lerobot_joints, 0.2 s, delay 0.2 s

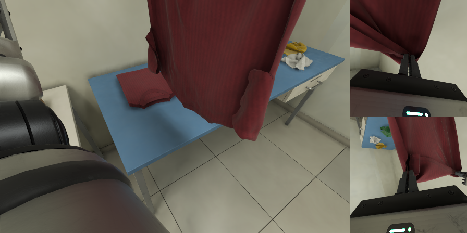R joints 139 10 -81 85 -96 66 -122, 433 119 1480, 77 50 -40, -54 84 0, 4. L joints 154 62 -103 80 -114 73 -146, 490 492 1552, 90 38 -21, -40 92 -3, 5. Torso joints 488. Base. Head 42 45. Camera 100 54 1364, 52 47 -71, 67 -74 0
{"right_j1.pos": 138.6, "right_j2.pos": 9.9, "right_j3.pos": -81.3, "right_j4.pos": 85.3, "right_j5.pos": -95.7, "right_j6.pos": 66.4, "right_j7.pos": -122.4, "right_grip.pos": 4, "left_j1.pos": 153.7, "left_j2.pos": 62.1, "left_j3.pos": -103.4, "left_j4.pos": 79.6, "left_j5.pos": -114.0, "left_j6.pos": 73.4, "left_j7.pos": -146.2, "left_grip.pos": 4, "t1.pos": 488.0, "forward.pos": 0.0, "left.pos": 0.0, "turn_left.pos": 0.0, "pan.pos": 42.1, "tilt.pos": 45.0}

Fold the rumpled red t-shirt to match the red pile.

{"right_j1.pos": 139.3, "right_j2.pos": 1.4, "right_j3.pos": -80.3, "right_j4.pos": 79.1, "right_j5.pos": -95.3, "right_j6.pos": 65.8, "right_j7.pos": -121.9, "right_grip.pos": 0, "left_j1.pos": 153.7, "left_j2.pos": 64.4, "left_j3.pos": -104.1, "left_j4.pos": 76.5, "left_j5.pos": -119.9, "left_j6.pos": 73.0, "left_j7.pos": -148.6, "left_grip.pos": 3, "t1.pos": 488.1, "forward.pos": 0.0, "left.pos": 0.0, "turn_left.pos": 0.0, "pan.pos": 42.0, "tilt.pos": 45.0}
